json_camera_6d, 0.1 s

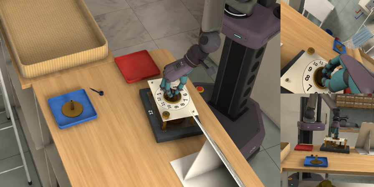R 119 -5 1691, -4 67 74, -96 17 -21, 10, tips 15 34 124, 24 58 126, 6 59 125, -10 40 62, -21 39 56. Camera 1363, 4 -67 -74
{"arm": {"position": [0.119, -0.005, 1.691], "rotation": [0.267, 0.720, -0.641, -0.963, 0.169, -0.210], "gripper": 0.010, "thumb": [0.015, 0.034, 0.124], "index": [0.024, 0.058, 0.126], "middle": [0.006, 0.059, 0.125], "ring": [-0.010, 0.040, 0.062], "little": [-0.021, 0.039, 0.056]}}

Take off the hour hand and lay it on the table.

{"arm": {"position": [0.120, -0.016, 1.680], "rotation": [0.267, 0.720, -0.640, -0.963, 0.169, -0.211], "gripper": 0.000, "thumb": [0.017, 0.047, 0.120], "index": [0.022, 0.050, 0.123], "middle": [0.005, 0.053, 0.122], "ring": [-0.010, 0.040, 0.059], "little": [-0.020, 0.039, 0.055]}}
